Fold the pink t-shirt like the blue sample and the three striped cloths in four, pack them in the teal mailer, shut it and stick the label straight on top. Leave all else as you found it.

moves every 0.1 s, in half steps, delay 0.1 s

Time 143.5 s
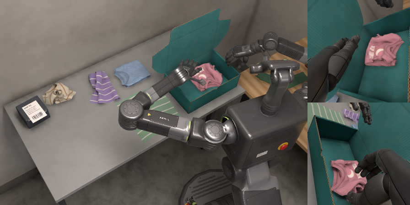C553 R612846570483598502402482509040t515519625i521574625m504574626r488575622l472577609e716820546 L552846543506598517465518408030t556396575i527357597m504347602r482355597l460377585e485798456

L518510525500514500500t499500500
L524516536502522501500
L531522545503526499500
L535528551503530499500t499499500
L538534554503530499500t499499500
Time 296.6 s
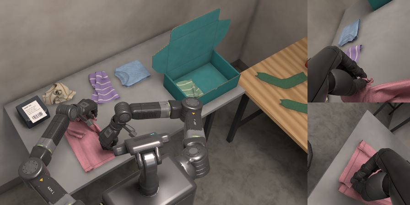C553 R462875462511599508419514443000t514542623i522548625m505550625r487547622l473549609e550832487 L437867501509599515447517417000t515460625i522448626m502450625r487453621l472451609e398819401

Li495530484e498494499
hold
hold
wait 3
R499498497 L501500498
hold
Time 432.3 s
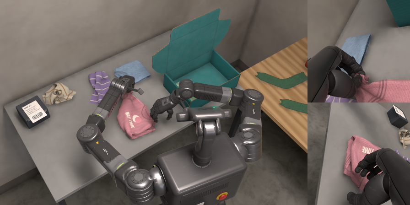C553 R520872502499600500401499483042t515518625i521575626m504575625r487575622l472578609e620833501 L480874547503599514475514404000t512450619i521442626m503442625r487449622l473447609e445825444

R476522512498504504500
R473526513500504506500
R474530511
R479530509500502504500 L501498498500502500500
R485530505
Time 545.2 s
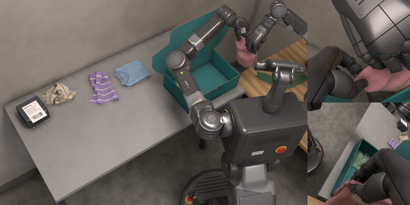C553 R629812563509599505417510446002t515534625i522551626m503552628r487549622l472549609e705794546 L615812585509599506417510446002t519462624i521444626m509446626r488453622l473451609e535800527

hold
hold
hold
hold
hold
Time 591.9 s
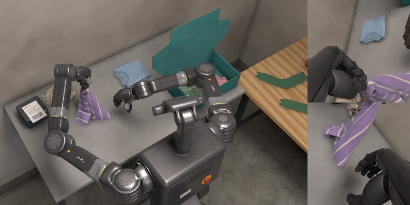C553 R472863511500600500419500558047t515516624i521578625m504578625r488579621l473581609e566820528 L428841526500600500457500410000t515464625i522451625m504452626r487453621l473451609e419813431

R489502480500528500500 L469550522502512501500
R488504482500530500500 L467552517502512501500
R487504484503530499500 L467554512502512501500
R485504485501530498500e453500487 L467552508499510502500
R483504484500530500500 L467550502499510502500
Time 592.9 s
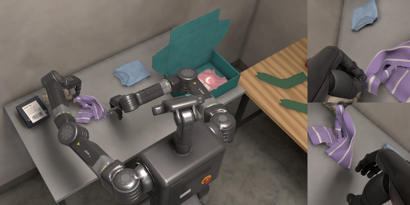C553 R465865505500600500453500588047t515516624i521578625m504578625r488579621l473581609e546823522 L413864530500600500443500418000t515464625i522451625m504452626r487453621l473451609e430817443

R499500497500504500500
hold
hold
R503498499
hold
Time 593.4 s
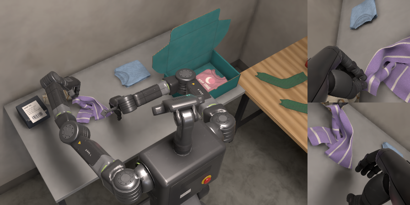C553 R465866505500600500454500589047t515516624i521578625m504578625r488579621l473581609e545823522 L412864530499600500443500418000t515464625i522451625m504452626r487453621l473451609e430816443

hold
R503498499
hold
R504498500
hold
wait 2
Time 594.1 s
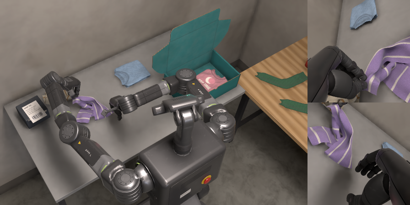C553 R465866505500600500454500589047t515516624i521578625m504578625r488579621l473581609e546823522 L412864530499600500443499418000t515464625i522451625m504452626r487453621l473451609e430816443

hold
hold
hold
hold
hold
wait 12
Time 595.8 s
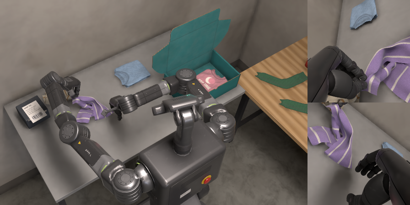C553 R465866505500600500454500589047t515516624i521578625m504578625r488579621l473581609e546823522 L412864530499600500443499418000t515464625i522451625m504452626r487453621l473451609e430816443

hold
hold
hold
hold
hold
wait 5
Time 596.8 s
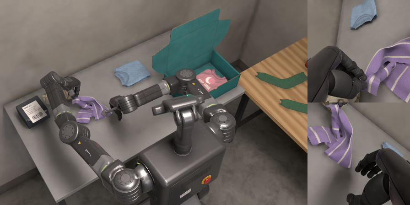C553 R465866505500600500454500589047t515516624i521578625m504578625r488579621l473581609e546823522 L412864530499600500443499418000t515464625i522451625m504452626r487453621l473451609e430816443

hold
hold
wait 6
R496498498t500504500i500496500m500497500r500497500l500496500
R492500499t500506500i500495500m500495500r500495500l500494500
R484502498500502500500i500495500l500494500
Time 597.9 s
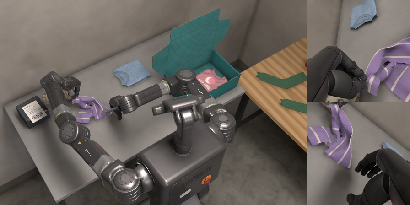C553 R464866505500600500454500589041t515519625i521574625m504576625r488576621l473577609e545823521 L412864530499600500443499418000t515464625i522451625m504452626r487453621l473451609e430816443

R477506499500504500500t500505500i500495500m500495500r500496500l500496500
R468510500t500503499i500498499m500499500r500496500
R461514501502504501500t501516496i500491498m500496499
R458516502502504501500t500501500i500499500m500499500l500499500
R457518504502504501500t501510498i500495499m500497499
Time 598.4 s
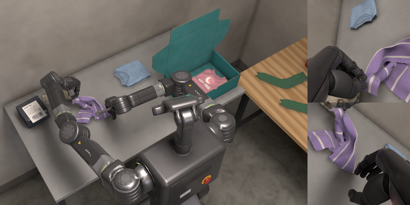C553 R457868505500600501457499590024t515530623i521567624m504571625r488571621l473573609e538824518 L412864530499600500443499418000t515464625i522451625m504452626r487453621l473451609e430816443

R458520507502504501500t500493502i500504501m500500501
R459522509503504503500
R461524510503504503500m500500501e473504480
R464528513
R469530513504502502500
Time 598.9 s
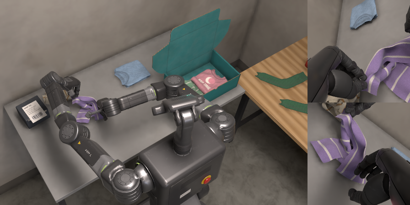C553 R447874507499600502460498592031t515524624i521570625m504570626r488571621l473572609e531826513 L412864530499600500443500418000t515464625i522451625m504452626r487453621l473451609e430817443

R474534511
R483538506
R491542505
R497538501
R501530498
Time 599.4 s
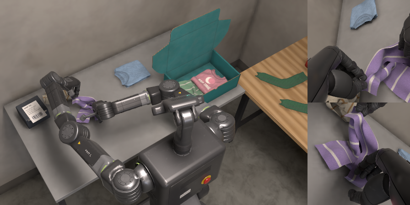C553 R441885510499600503460497592031t515524625i521570625m504570626r488571621l473572609e528830509 L412864530500600500443500418000t515464625i522451625m504452626r487453621l473451609e430817443

R503518499
R502512501
hold
hold
R504504500
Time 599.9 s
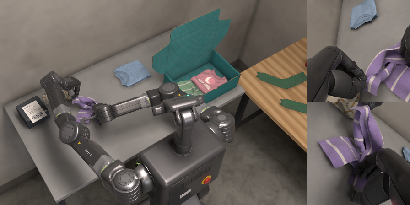C553 R441887510499600503460496592031t515523624i521570625m504570625r488571621l473572609e528832508 L412864530499600500443500418000t515464625i522451625m504452626r487453621l473451609e430816443

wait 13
Rt499500500
hold
hold
hold
hold
hold
hold
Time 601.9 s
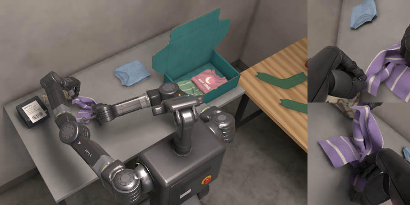C553 R441887510499600503460497592031t515524624i521570625m504570625r488571621l473572609e528832508 L412864530499600500443500418000t515464625i522451625m504452626r487453621l473451609e430816443

hold
hold
hold
hold
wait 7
Rt500500501
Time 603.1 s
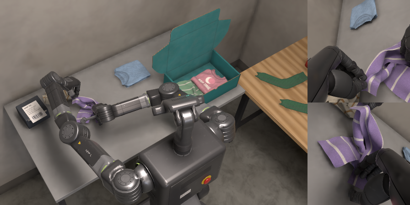C553 R441887510499600503460497592031t515524624i521570625m504570625r488571621l473572609e528832508 L412864530500600500443500418000t515464625i522451625m504452626r487453621l473451609e430816443

R504504500
R506504496500502500500 L503498497
R507504492498502499500t500499500 L504500495
R511504483496502498500 L505502493500498500500
R514504476494502498500e500500500 L506502491500496500500
R517502470493502497500t500496500 L506500491500494500500
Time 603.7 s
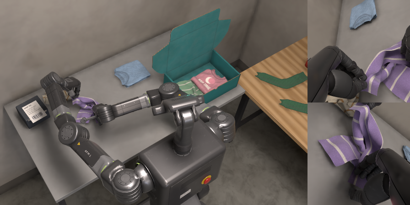C553 R442887507499600501462499592028t515527624i521570625m504570625r488571621l473572609e528832508 L413865529500600500444499417000t515464625i522451625m504452626r487453621l473451609e428818441

R517502470493502495500t500495500 L508502490
R516502472493504497500 L510502491500496500500
R515502474493504497500t499500500 L509502493e489502485
R512502481t500501500i501499500m500501500 L507500494500496500500e491500490
R510504487 L503500497
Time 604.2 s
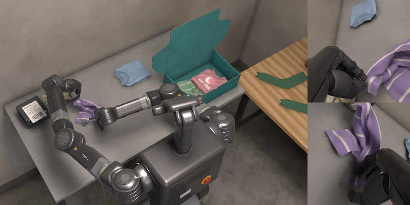C553 R445887501501600496464504593033t515522624i521570625m504570625r488571621l473572609e528833508 L414866528499600500447499415000t515464625i522451625m504452626r487453621l473451609e425820437

Rt500501500
hold
hold
R504500500t500498500i500502500m500502500r500502500l500502500
R504496500500502500500t500492500i500509500m500509500r500507500l500508500 L502498496
R504488502502506501500i499511500m499511500r500508500 L502498494500498500500
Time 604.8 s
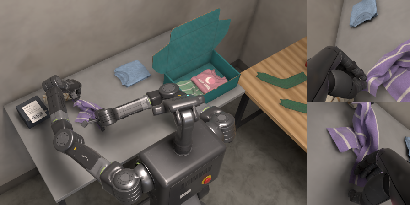C553 R445887500501600496464504593034t515522624i522571625m504571625r488572621l473574609e528833508 L414866527500600500447500415000t515464625i522451625m504452626r487453621l473451609e425821436

R502480505504510502500i499510500 L500498494
R500480511506514502500i500502500m500501500 L500498494500498500500
R498486516506518502500i500498500 L502498494
R496492520506520500500m501497500
R494494521504520500500 L502498496
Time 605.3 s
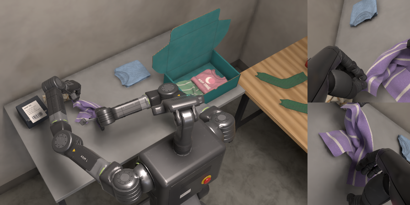C553 R445884503500600500474500597049t515516624i521579625m504579625r488579621l473580609e526832506 L413866526500600500448500414000t515464625i522451625m504452626r487453621l473451609e424822435

R495496517504516502500
R497498512502510501500
L504498500
R502498501500502500500
hold
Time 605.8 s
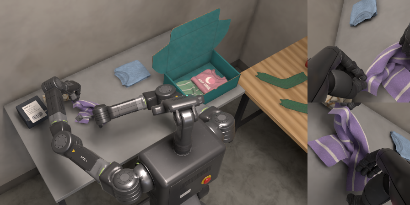C553 R444884506500600502484498599048t515515624i521579625m504578625r488579621l473580609e524831504 L413867526500600500448500414000t515464625i522451625m504452626r487453621l473451609e423822434

hold
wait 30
R502498505504498502500
R500498511508494501500
R499496519514490503500
R497496523516488504500
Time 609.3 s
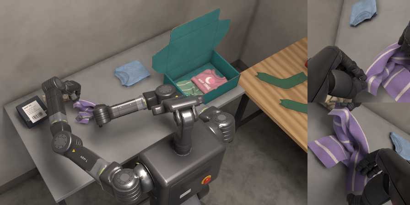C553 R443884508499600505482495598048t515515624i521578625m504578625r488579621l473580609e524831505 L413867526500600500448500414000t515464625i522451625m504452626r487453621l473451609e423822434

R500498522517488505500
R500500517516490504500
R501506509512494503500
R501510503507498503500e498500499
R503512499
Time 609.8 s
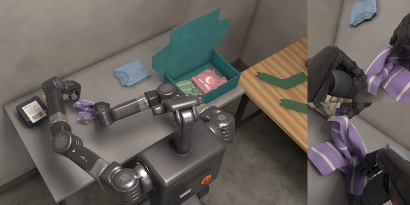C553 R442885513496598517474483595048t515515624i521578625m504578625r488579621l473580609e526831506 L413867526500600500448500414000t515464625i522451625m504452626r487453621l473451609e423822434

R503508499
R503504499502500501500 L503496499
R505504498
R507504494500500500500
R508504490
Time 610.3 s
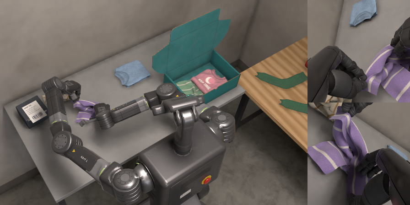C553 R442886512495598518474481595047t515517624i521578625m504578625r488579621l473580609e526831506 L413866526500600500448500414000t515464625i522451625m504452626r487453621l473451609e423822435

R509504484496500498500t500498500
R510504480t500496500
R511504479494500498500t500494501
R510504480491500496500
R509506484487500495500t500493501
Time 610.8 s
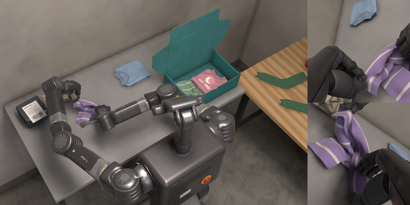C553 R444886508495599515474484595045t515518624i521578625m504578625r488579621l473580609e526832506 L413866526500600500448500414000t515464625i522451625m504452626r487453621l473451609e423822435

R508508486484500496500
R507508488486500497500t500493500
R506508490486500497500
R506506491491500496500t499493500
R506506496493500497500
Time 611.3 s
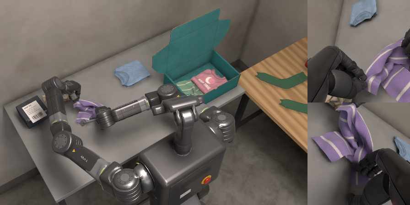C553 R445887506498600504474496597048t516515624i521578625m504578625r488579621l473580609e527833506 L413867526500600500448500414000t515464625i522451625m504452626r487453621l473451609e423822435

Rt499495501
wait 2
Rt499496500
Rt499497500
hold
Rt498498500
hold
R504504495498498499500 L503498499
R504504495494498498500t498499500 L503500497
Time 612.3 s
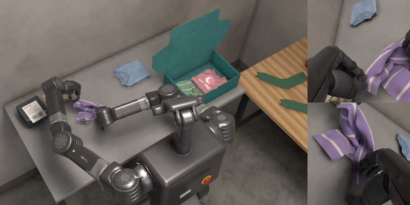C553 R445887505499600501474499597049t515514625i521578625m504578625r488579621l473580609e527833507 L413867526500600500448500414000t515464625i522451625m504452626r487453621l473451609e423822434

R507504494493496497500 L506504496
R507504492491496496500t500501500 L506506496
R510504487493496497500 L507508494
R511504483494496498500t501502500 L506508491500498500500
R515506478496496498500i500498501m499501501 L506510490
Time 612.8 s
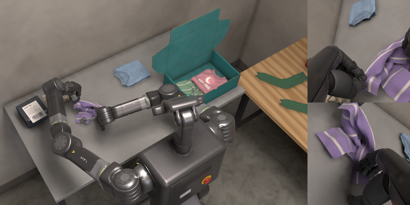C553 R446887503501600496471504596050t514514625i521580625m504578625r488579621l473580609e528833507 L414869525500600500449500414000t515464625i522451625m504452626r487453621l473451609e422824433

R517506474e505502504 L506508490500498500500
R520506472i501497500 L506508490500498500500
R522506468497498497500 L505506489500496500500
R521506470i501497500 L506504490
R520506473496498498500i500498500m500499500 L506500491
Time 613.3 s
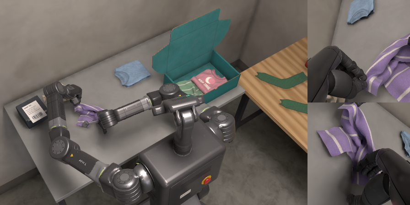C553 R449887497501600496469504595048t514515625i522577625m504579625r488579621l473580609e529834508 L415871522500600500451500413000t515464625i522451625m504452626r487453621l473451609e420826429

R517506479 L503498493500498500500
R513506484
R508506490
Ri499500500
hold
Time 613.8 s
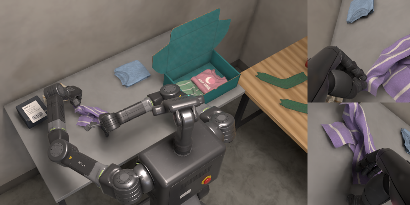C553 R451887494501600496469504595048t515515625i521577625m504578625r488579621l473580609e529835508 L415871522500600500452500413000t515464625i522451625m504452626r487453621l473451609e420827428

hold
R505504498498500499500i500501500
R505500498500500500500m501500501
R505494498503500499500
R503488499504500500500
R499486502504500502500
R498490506m500500499
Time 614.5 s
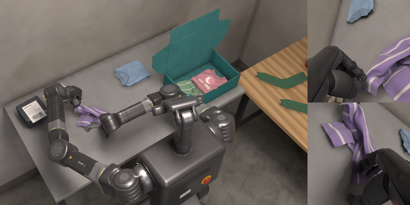C553 R451886494501600498469502595048t515515625i521578625m505578626r488579621l473580609e529834508 L415871522500600500452500413000t515464625i522451625m504452626r487453621l473451609e420827428

R497494512502500501500
R497496518502500501500
R495496524
R494496526502500501500
R494496526
